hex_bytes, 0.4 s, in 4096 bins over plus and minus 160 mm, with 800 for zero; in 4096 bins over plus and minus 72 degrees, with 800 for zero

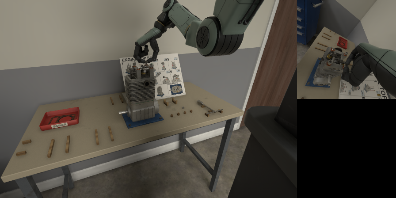R -15 175 748, 0 100 0, -100 0 -6, 1, tips 22 40 129, 25 68 131, 8 54 75, -13 52 68. Base. Camera 1218, -1 45 90, 100 1 0

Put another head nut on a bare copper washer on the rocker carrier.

7FB7F2822800800800FF8800800800800800800800800800800800800800800800
